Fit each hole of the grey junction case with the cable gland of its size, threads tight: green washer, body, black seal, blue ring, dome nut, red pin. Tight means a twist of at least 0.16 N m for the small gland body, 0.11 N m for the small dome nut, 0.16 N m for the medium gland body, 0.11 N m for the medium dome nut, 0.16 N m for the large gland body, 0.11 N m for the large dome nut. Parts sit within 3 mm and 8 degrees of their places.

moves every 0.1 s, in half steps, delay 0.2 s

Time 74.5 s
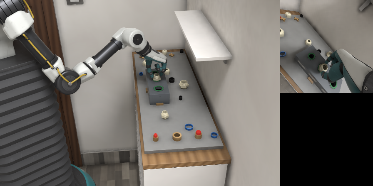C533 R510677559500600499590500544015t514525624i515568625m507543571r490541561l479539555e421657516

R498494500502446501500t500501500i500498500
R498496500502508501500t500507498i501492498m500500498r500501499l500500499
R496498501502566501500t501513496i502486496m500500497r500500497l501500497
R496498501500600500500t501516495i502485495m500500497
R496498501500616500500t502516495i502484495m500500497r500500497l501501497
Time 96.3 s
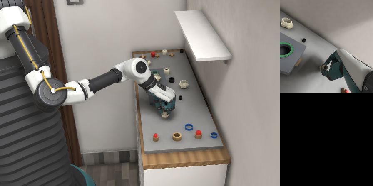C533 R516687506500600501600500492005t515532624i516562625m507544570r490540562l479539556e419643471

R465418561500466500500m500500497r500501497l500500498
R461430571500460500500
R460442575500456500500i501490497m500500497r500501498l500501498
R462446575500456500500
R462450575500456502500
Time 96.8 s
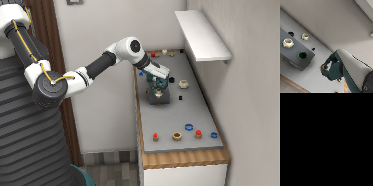C533 R509669518501600500599499516005t515532624i516562625m507544566r490541558l479540553e422633462

R464452574500458502500m500501498r499501499l500501499
R470460575500458500500
R479470577500458500500
R489486576500458500500t502511497r500501499
R497498577500458502500
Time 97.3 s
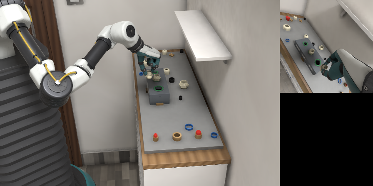C533 R501658535501600500587499550006t515532624i516562625m507545563r490542556l478542551e425635467

R507512576500458500500
R516522576500458500500
R522530577500458500500
R524532577500458500500
R524534577500458498500
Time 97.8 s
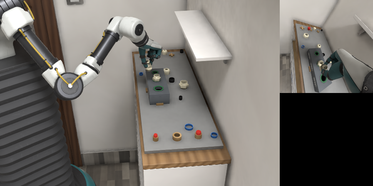C533 R502661553500600500564500577006t516532624i516562625m507545563r490543556l478542551e429648492

R521534575500458498500
R518532570500462498500
R516530562501466498500
R512530544501476498500
R506526527500486500500
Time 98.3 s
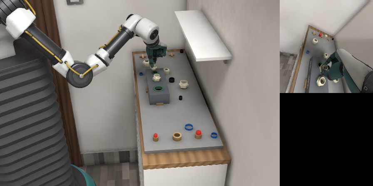C533 R508670571500600500535500594006t516532624i516562625m507545563r490543556l478542551e433649516

R500516510500494500500
hold
hold
hold
hold
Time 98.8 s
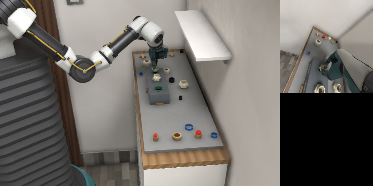C533 R509675576500600500526500597006t516532624i516562625m507545563r490543556l478542551e435647523

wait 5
R496500501
R496502501
R496506501
R496508501
R496510501
R498510500
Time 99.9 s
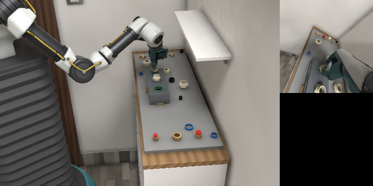C533 R509675576500600500526500597006t516532624i516562625m507545563r490543556l478542551e435648523

R498506500
hold
hold
R498502500500512500500t501513496i502488496
R498502499500532500500t501516495i502485495
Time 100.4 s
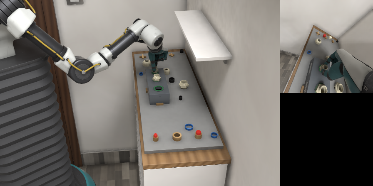C533 R509678576500600501526499597006t516532624i516561625m507545563r490543556l478542551e434648523

R498502499498568500500t501517494
R496502499498600500500
R498502499498622500500
R498502499500628500500
R498502500500628500500
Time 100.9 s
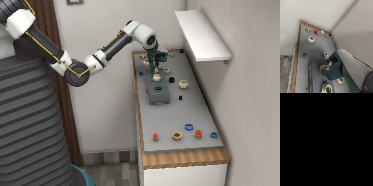C533 R509678576500600500560500580005t516533624i515561625m507545563r490543556l478542551e427653525

R498502500498628500500
R498502500498628500500
R498502499498626500500
R498502499498626500500
R496502499498618500500t500512496i502488496
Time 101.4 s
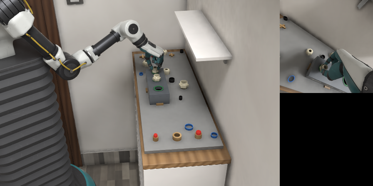C533 R509678576500600501599500487006t516533624i515561625m507545563r490543556l478542551e416653545

R496496499498570500500t500504499i501496499
R496492499498506500500t500499500i500501500
R496492499498442500500t501497500i500504500
R496492499498402500500t500497500i499505500
R496494499500380500500
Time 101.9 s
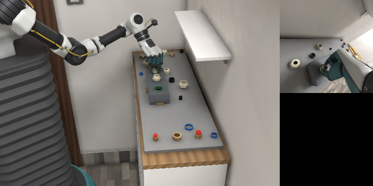C533 R510678576501600501569500428008t515531624i516562625m507545563r490543556l478542551e422645555

R498494500500376500500t500498500m500499503r500499502l500499501
R498496500500374498500m500499506r500497503l501497503
R499496502501374498500t499501500m499499511r500498510l501498508
R498496500502374500500t499501500i500499500m499499505r500499506l500499505
R499494502502372500500t499505500i500495500m499500505r500500506l500500505
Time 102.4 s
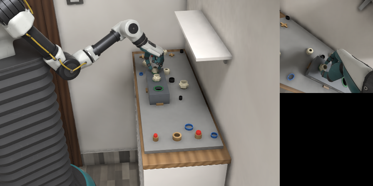C533 R509677575500600499599500512013t516527624i515567625m507544566r490541558l478540552e417655541

R498494500502374500500
R498494500502384501500t500504500i500495500
R498494500502434501500t501503499i501496499m500500501
R496494501502494501500t501509497i502490497m500500498r500501498l500500498
R494496501500558502500t501515495i503484494m500500497r500500497l501500497
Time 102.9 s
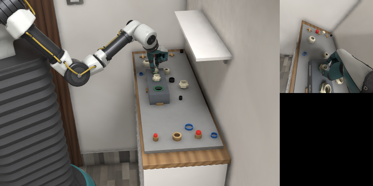C533 R509677575501600499541500591007t515532624i515564626m506543574r490540566l479539560e431650523

R494496501500600500500t501516495m500500497r500500497
R496496501500622500500i502484494m500500497r500500497l501501497
R496496501500626500500m500500497r500500497
R498496500500626500500t504515495i502484495m500500497r500500497l500500498
R498496500500628498500m500500497r500500497l500500498
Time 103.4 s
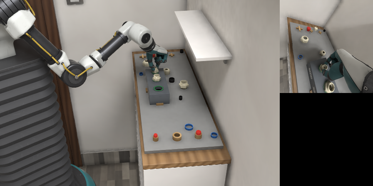C533 R509677576500600500576500565004t513533624i516562625m506544570r490540563l479539556e423655528

R498494500498628499500
R498496500498626500500t504516495m500500497r500501497l500501498
R499496502498628500500
R498494500498618499500t503512496i502488496
R498494500498568499500t501504499i501496499m500500501r500500501
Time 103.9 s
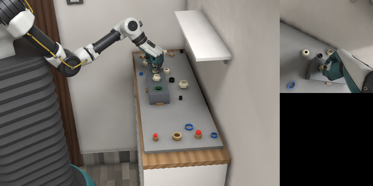C533 R509677575500600501595501467005t514533624i516562625m506544566r490540559l479540553e417652548

R498494500498506500500t500499500i500501500m500500502l500499501
R498494500500442500500t500498500i499504500r500499501
R498496499500400500500t500497500i499504500
R496496499500380498500
R498496499500376498500m500500501r500500501l500500501
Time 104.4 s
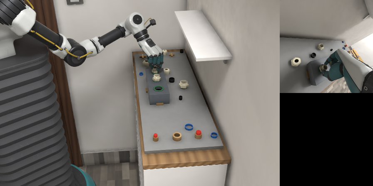C533 R509677576500600500577500436008t514530624i516564625m506544566r490540559l478540553e421646554

R498496500500374498500t501498500i500501500m500500502r500500502l501500503
R498496500500374500500t501500500i500499500m500501504r500501504l501500504
R499496502500372500500m500501504r500500505
R499496502502374500500t501505500i500495500m500500506r499500505l500500504
R496496501502374501500i500495500m500499504
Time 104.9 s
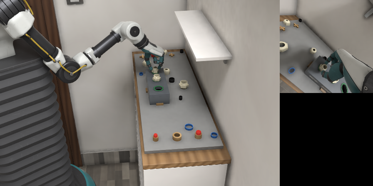C533 R509677575500600499595500532012t514528624i515567625m506544569r491540561l479540556e418655536

R496494501502384501500t500504500i500495500
R498494500502434501500t500503499i500495498
R498496500502496501500t501509497i502489496m500500497r500501498l500500498
R496496501500560502500t501515495i503484494r500500497
R494496501500598500500t501515495m500500497l501500497
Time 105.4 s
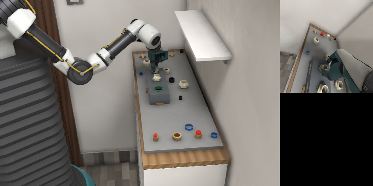C533 R510677576501600500532500595006t515531624i515563626m506543574r490540566l479539560e433649523

R496496501500620500500t501515495i502484495m500500497r500500497
R496496501500626500500t503515495m500500497r500500497l501501498
R498496500500628500500m500500497l500500498
R498496500500628500500m500500497r500500497l500500498
R498496500498628500500
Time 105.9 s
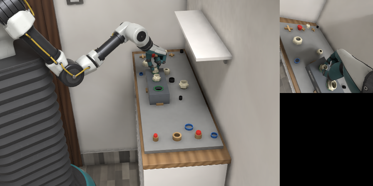C533 R509677576500600501588500548005t514533624i515562625m506544569r490540562l479540556e420655532

R496496501498626500500m500500497r500501497l500501498
R498496500498626500500
R498494500498618499500t502511497i502488496
R498494500496568499500t501504499i501496499m500500501r500500501l500499500
R498494500498506500500t501499500i500501500r500499501l500499501
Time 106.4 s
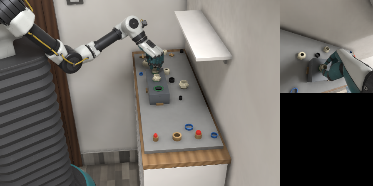C533 R509677575500600502586501448005t514532624i515561625m507544565r490541558l478541553e419649552

R496496501500442500500t501498500i500504500
R496496499500400500500t501497500i500504500m500500501
R496496499498380500500i499503500
R498496499500374498500m500500502r500500501l501500501
R499496502500374498500t500499500m500500502r500500502l501499502
